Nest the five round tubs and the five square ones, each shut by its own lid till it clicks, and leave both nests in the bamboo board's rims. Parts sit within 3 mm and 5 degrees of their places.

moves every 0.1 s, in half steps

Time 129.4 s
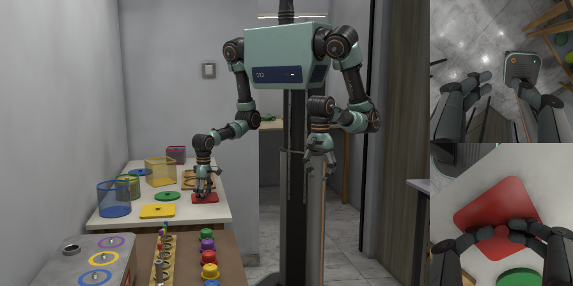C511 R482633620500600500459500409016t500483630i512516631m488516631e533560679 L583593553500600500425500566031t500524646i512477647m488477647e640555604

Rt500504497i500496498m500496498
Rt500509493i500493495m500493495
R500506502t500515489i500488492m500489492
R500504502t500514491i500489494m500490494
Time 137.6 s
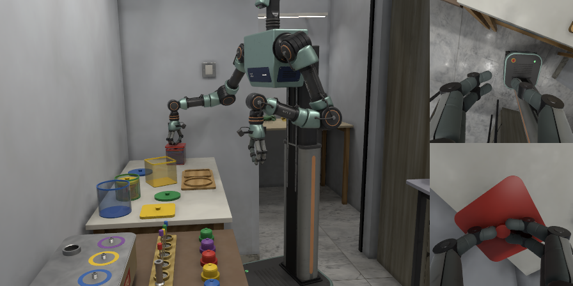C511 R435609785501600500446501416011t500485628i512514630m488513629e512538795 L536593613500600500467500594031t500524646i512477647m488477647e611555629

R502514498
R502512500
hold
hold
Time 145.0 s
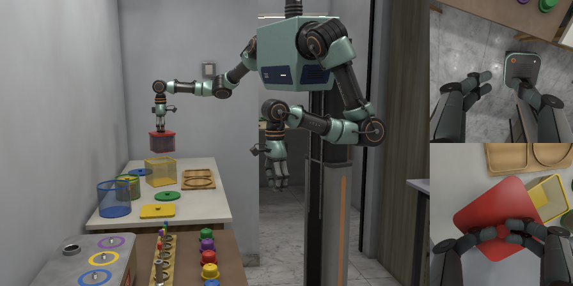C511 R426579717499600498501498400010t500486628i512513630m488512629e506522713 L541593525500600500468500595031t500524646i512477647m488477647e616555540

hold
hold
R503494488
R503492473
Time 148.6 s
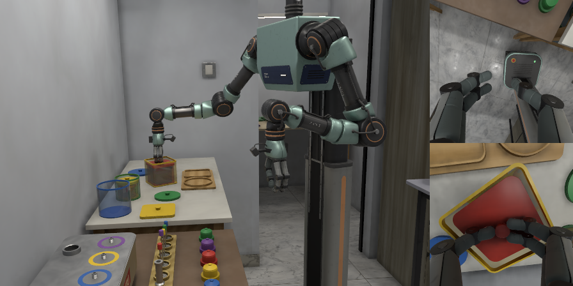C511 R426611685501600497501497400017t500482629i512516630m488515630e505542689 L541593525500600500468500595031t500524646i512477647m488477647e616555540

R502478500i500509500m500510500
R506468499500502500500i500506501m500507501
R517462494502510500500i500502501m500502501
R533464488502516500500t500500501
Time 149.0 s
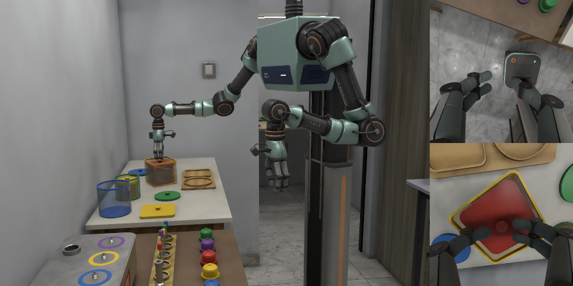C511 R427605685501600497498497400032t500475629i512524630m488524630e506541692 L541593525500600500468500595031t500524646i512477647m488477647e616555540

R550476482502520502500
R560490481504522502500
R552496482502518500500
R537498486502512500500
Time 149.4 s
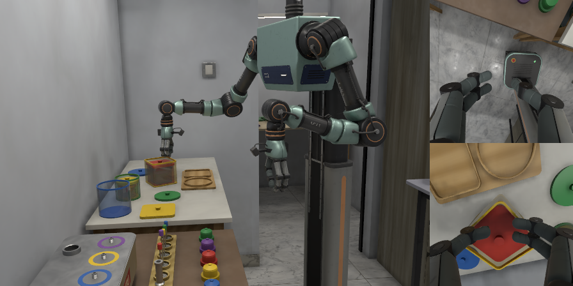C511 R438602681500600500483500401031t500476630i512524631m488523631e516543698 L541593525500600500468500595031t500524646i512477647m488477647e616555540

R517498492502506500500
R506498497500502498500
R502498500
hold
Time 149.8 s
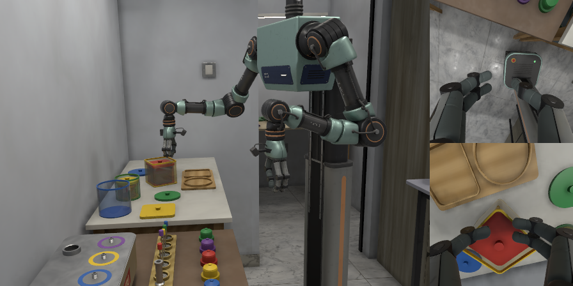C511 R440602680500600500480500402031t500476630i512524631m488523631e518544699 L541593525500600500468500595031t500524646i512477647m488477647e616555540

hold
hold
hold
R502496502
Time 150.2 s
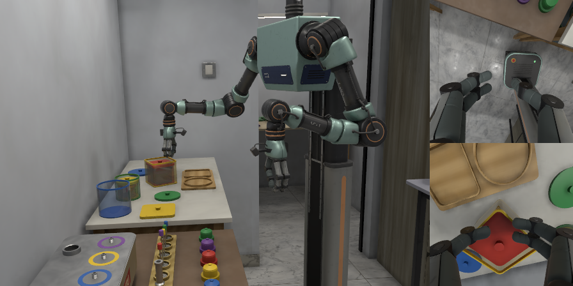C511 R441602680500600500480500402031t500476630i512524631m488523631e518544699 L541593525500600500468500595031t500524646i512477647m488477647e616555540

hold
hold
hold
B500499503
B498496513
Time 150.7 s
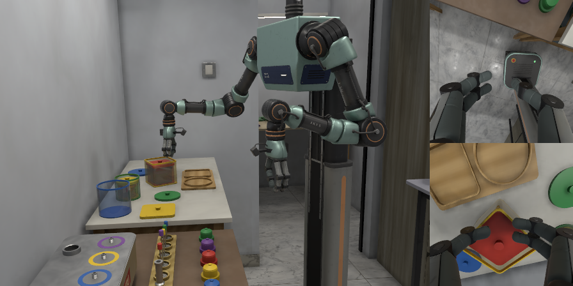C511 R440602679500600500481500402031t500476630i512524631m488523631e517543699 L541593525500600500468500595031t500524646i512477647m488477647e616555540

B496491528
B494486541
B493481553
R502500504 B492479561
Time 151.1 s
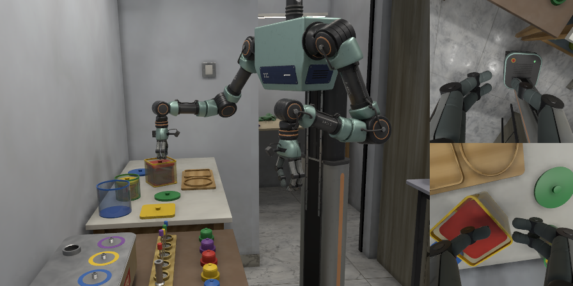C511 R432602666500600500495500400031t500476630i512524631m488523631e508543697 L553593527500600500455500589031t500524646i512477647m488477647e624555551

B492476569
B492476571
B491475573
B491476570
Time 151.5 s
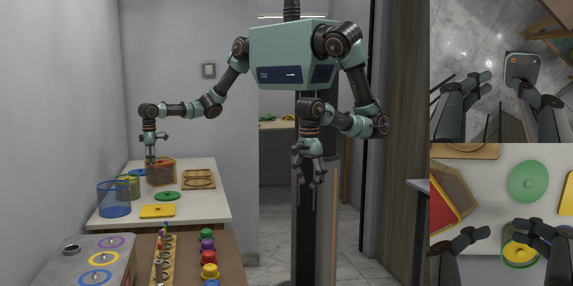C511 R422602643500600500517500401031t500476630i512524631m488523631e489544689 L571593535500600500436500577031t500524646i512477647m488477647e635555572

B493479562
B494482554
B494485544
B496490531
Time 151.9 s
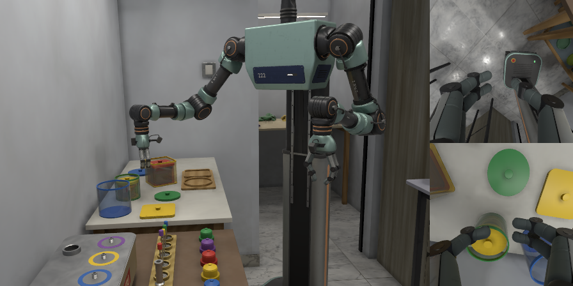C511 R418602626500600500532500405031t500476630i512524631m488523631e477544681 L582593542500600500425500566031t500524646i512477647m488477647e640555591

B498495518
hold
hold
hold
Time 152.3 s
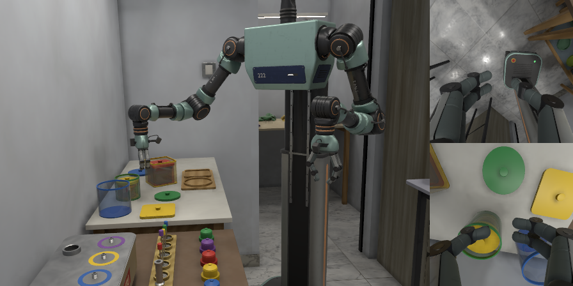C511 R418602624500600500534500406031t500476630i512524631m488523631e475544679 L584593542500600500424500565031t500524646i512477647m488477647e641555594

hold
hold
R515510506500506500500
R533526508500512500500
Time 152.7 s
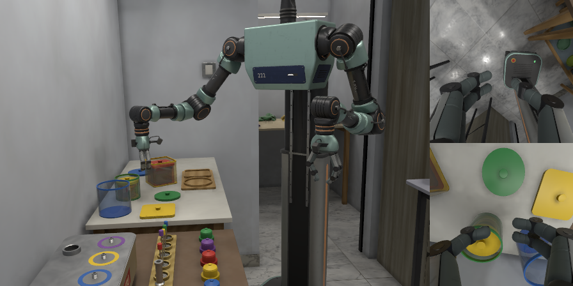C511 R420604625501600500530500405031t500476630i512524631m488523631e475544680 L584593543500600500424500565031t500524646i512477647m488477647e641555594

R552542512500516500500
R562550515500522502500
R570558518500524500500
R568560518498524500500
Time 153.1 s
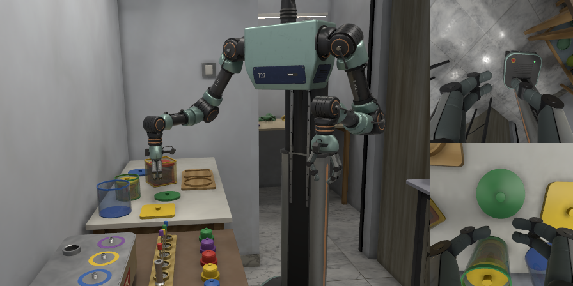C511 R432614627500600501517501401031t500476630i512524631m488523631e485548686 L584593543500600500424500565031t500524646i512477647m488477647e641555594

R558566514498524500500
R542570511500520500500
R523560507500512500500
R508544501
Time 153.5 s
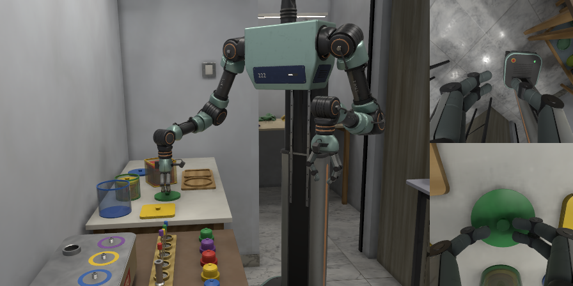C511 R441630630500600500502500400031t500476630i512524631m488523631e494552686 L584593542500600500424500565031t500524646i512477647m488477647e641555594

R502532500
R500520500
R502510500
hold
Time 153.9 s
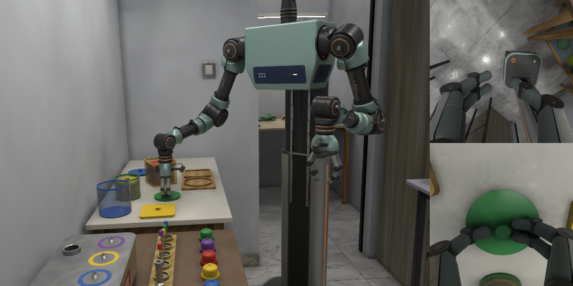C511 R441634629500600500502500400031t500476629i512523630m488523630e495553683 L584593543500600500424500565031t500524646i512477647m488477647e641555594

Rm500501500
hold
R500504504t500504501i500496501m500496501
Rt500512501i500489501m500489501
R502506504t500511500i500488500m500488500
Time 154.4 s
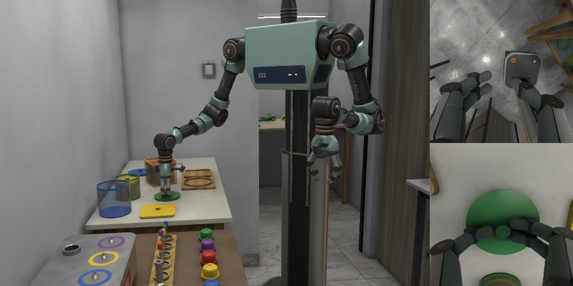C511 R441633629500600499503499400018t500482630i512517631m488517631e495553683 L584593542500600500424500565031t500524646i512477647m488477647e641555594

R502506504t500502499i500498499m500498499
Rt500506495i500494496m500494496
Rt500513491i500489493m500489493
Rt500514491i500488494m500488494
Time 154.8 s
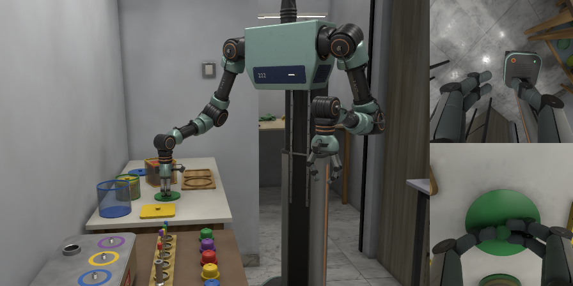C511 R441634629500600499503499400011t500486627i512515628m488514628e495553683 L584593542500600500424500565031t500524646i512477647m488477647e641555594

R502502504t500515491i500486494m500487494
Rt500515492
R502504504
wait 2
R500488504
R498468504
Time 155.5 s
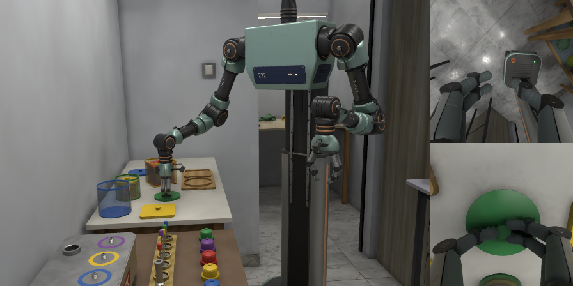C511 R441634629500600499503499400011t500486627i512515629m488513629e495553684 L584593542500600500424500565031t500524646i512477647m488477647e641555594

R486440502
R474420499
R458408499
R447408498
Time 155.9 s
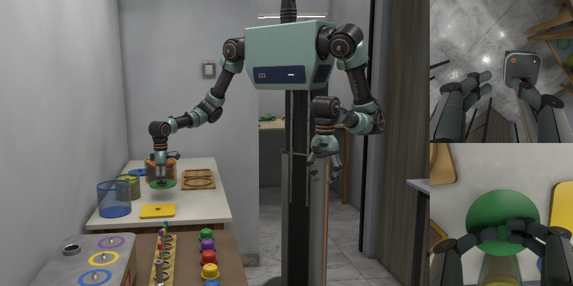C511 R435617630500600500502500400011t500487627i512515630m488514629e487548689 L584593543500600500424500565031t500524646i512477647m488477647e641555594

R431424498
R415442497498500500500
R405466499
R397482498
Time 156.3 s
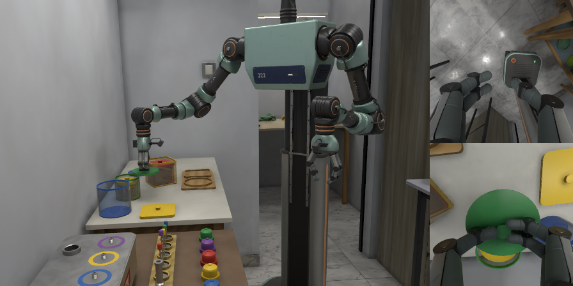C511 R417605629500600499502499400011t500487627i512515630m488514629e474541684 L584593543500600500424500565031t500524646i512477647m488477647e641555594

R399490495
R401492497t500514492i500485492m500487493
R427494498498500502500
R452494499
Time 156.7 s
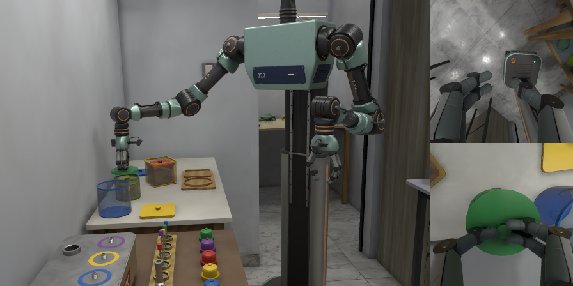C511 R396603628501600498502498400011t500486627i512514629m488513629e464537669 L584593542500600500424500565031t500524646i512477647m488477647e641555594

R478496500
hold
hold
hold
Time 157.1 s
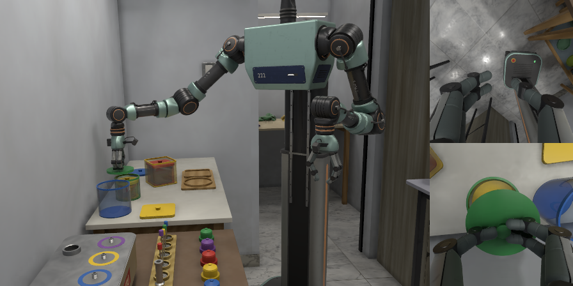C511 R393603628500600498502498400011t500486627i512514629m488513629e463536667 L584593543500600500424500565031t500524646i512477647m488477647e641555594

hold
hold
hold
R504498500
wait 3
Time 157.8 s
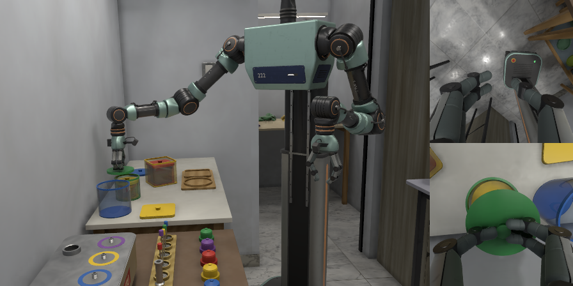C511 R393603628500600498502498400011t500486627i512514629m488513629e463536667 L584593543500600500424500565031t500524646i512477647m488477647e641555594

R515506510
R526514519502500498500
R526520519
R520524514
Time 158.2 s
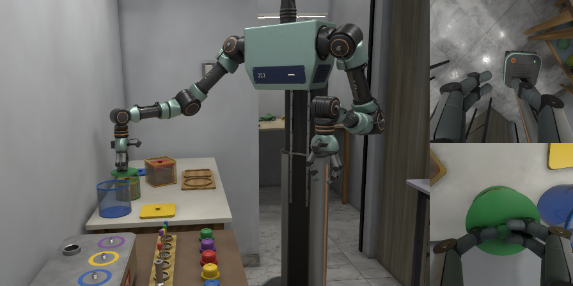C511 R397606631501600499502499400011t500486627i512514629m488513629e465538671 L584593543500600500424500565031t500524646i512477647m488477647e641555594

R513524507
R506518501
R504514502
R502512500
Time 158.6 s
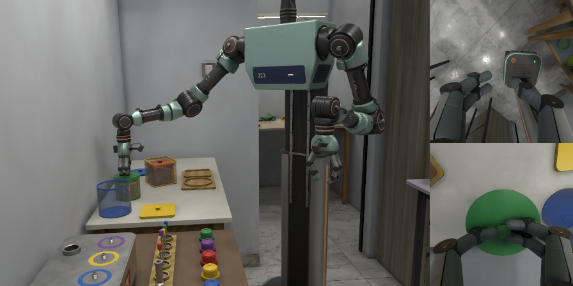C511 R398611632501600499502499400011t500486627i512514629m488513629e466539671 L584593542500600500424500565031t500524646i512477647m488477647e641555594

hold
hold
hold
hold
R502508502
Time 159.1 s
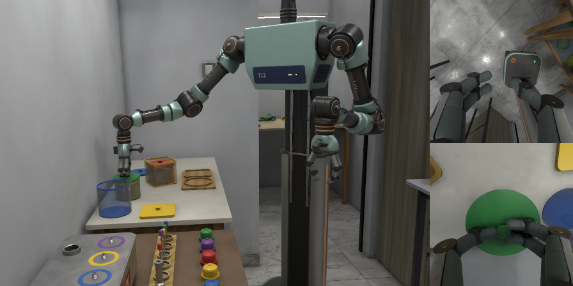C511 R398612632501600499502499400011t500486627i512514629m488513629e466539670 L584593543500600500424500565031t500524646i512477647m488477647e641555594

R502514502
R504518502
R502524502
R502530502
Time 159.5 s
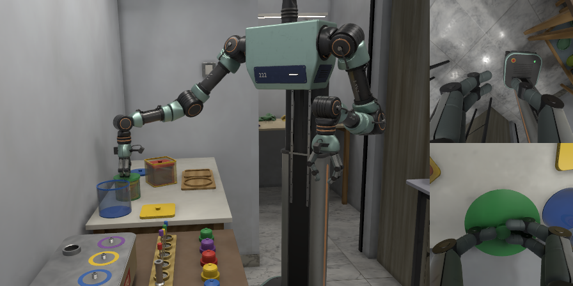C511 R398613632500600498502498400011t500486627i512514628m488513628e466539669 L584593543500600500424500565031t500524646i512477647m488477647e641555594

R502532502
R502532502
Rt500515492i500487495
hold
R502532504
R502530504
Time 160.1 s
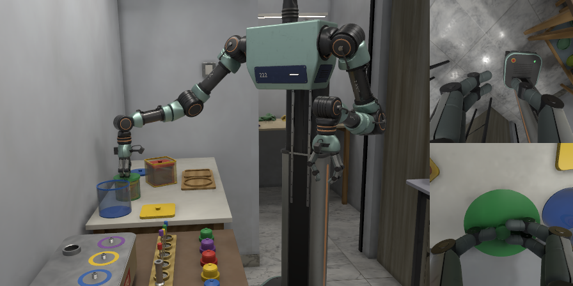C511 R398613632500600498503498400011t500485626i512514627m488512627e466539669 L585593543500600500424500565031t500524646i512477647m488477647e641555594

R502516504
R502502504
R502492502
R502482502
